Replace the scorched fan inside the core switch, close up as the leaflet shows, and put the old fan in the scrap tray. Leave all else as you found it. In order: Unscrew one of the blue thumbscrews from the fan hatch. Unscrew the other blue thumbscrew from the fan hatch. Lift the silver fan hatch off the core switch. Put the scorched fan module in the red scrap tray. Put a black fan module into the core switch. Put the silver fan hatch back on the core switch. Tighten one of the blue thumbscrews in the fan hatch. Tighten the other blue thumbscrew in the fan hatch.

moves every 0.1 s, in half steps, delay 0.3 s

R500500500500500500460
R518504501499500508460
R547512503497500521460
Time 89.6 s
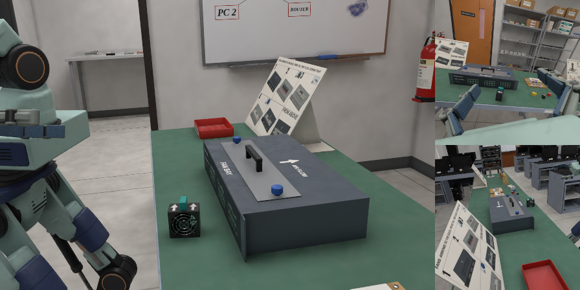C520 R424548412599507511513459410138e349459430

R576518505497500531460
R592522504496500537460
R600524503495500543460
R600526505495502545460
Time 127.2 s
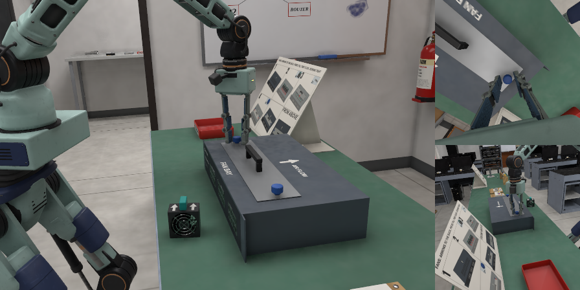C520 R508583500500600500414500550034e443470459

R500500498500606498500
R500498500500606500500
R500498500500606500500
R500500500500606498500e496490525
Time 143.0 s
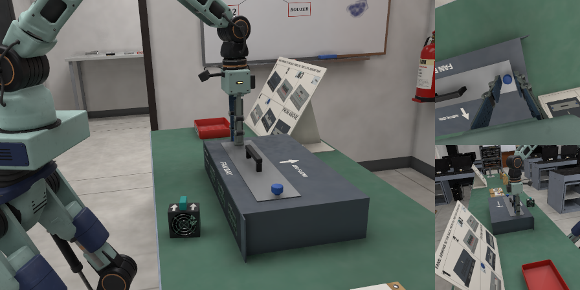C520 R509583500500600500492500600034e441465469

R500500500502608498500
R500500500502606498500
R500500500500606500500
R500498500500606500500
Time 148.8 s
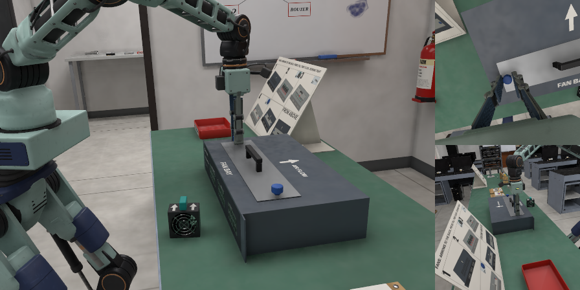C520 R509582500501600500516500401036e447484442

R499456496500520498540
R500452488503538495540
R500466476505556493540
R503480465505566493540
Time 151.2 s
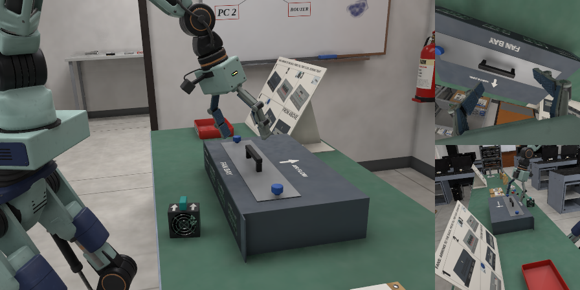C520 R512572464537593508444515582124e417455446

R501504482514536498500
R500502490508520499500
R501502494504508499500
hold
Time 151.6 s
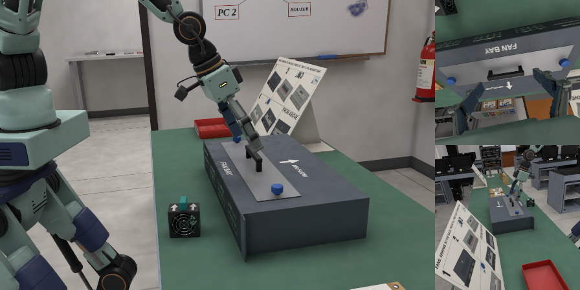C520 R513574459542591508476502597124e416454447

hold
R511520504
R519542507
R524548509
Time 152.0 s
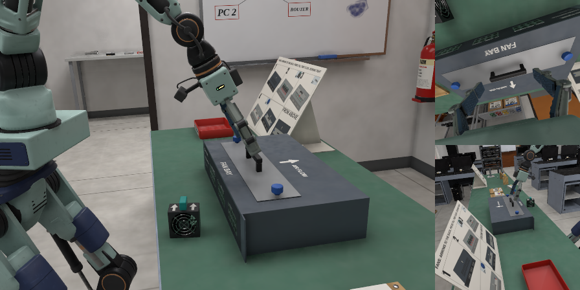C520 R513574458543590508483499598124e416454447

R519540505498502500500
R510520502
R502506502
R500500500500500498500
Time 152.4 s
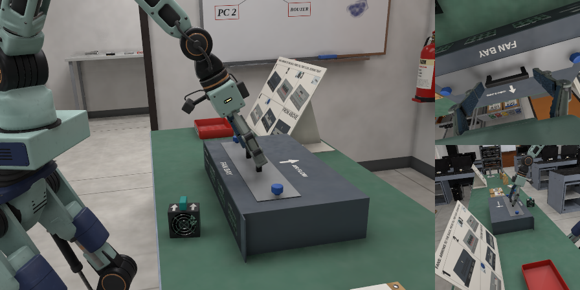C520 R517583459542590508483500599124e425459447

R500500500500500498464
R500500500500500500500
hold
hold
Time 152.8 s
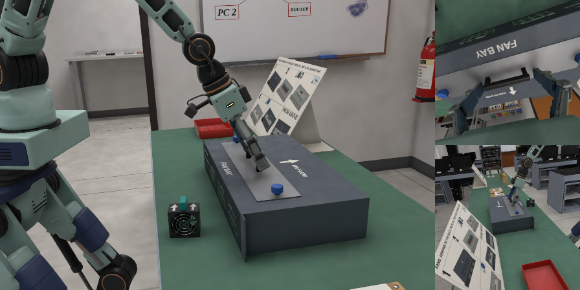C520 R518584459543590507483500599124e426459448

hold
hold
hold
hold
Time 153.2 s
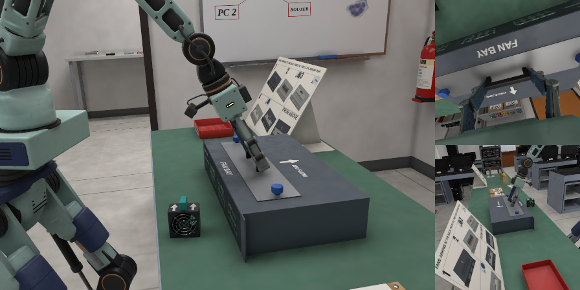C520 R518584459543590507483500599103e425459448

R499494504
R499488504
R501482504
R501480504
hold
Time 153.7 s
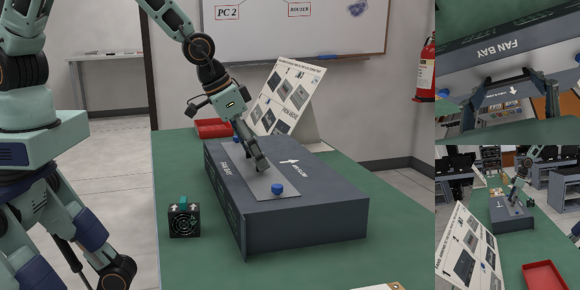C520 R518584459543590507483501599102e425458448

hold
hold
hold
R504486499
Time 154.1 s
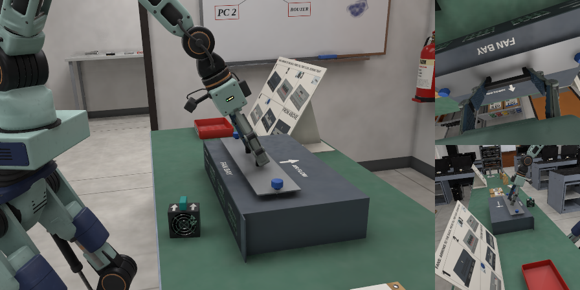C520 R518581460543590507483500599102e424457448

R512476500
R535476505
R560484509
R583492513e548536497
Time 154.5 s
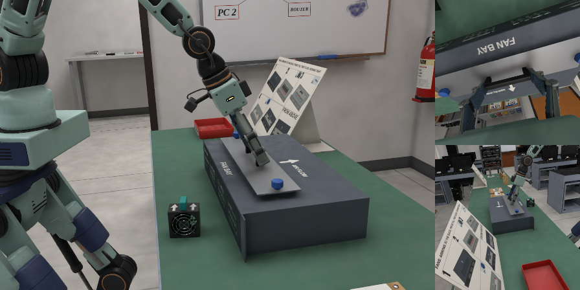C520 R518580460543590507483500599102e423457448

R591496514
R581504512
R564508510
R537512506
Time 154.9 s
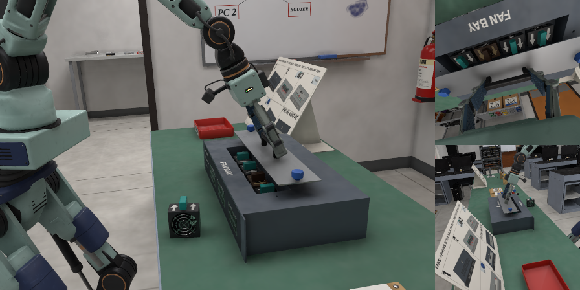C520 R530576461542590507483500599102e429462448

R514514502
R504512499
R500508500
R498506500
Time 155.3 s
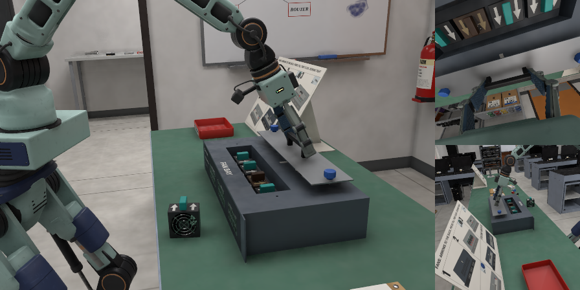C520 R544579464542590507483500599102e440470449

R498504500
hold
hold
hold
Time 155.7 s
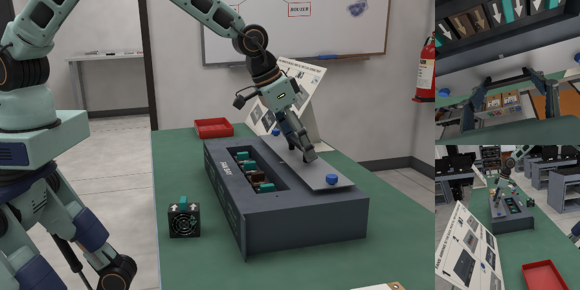C520 R545581464543590507483500599102e441472449

R500500500500500500522
hold
R498500500
hold
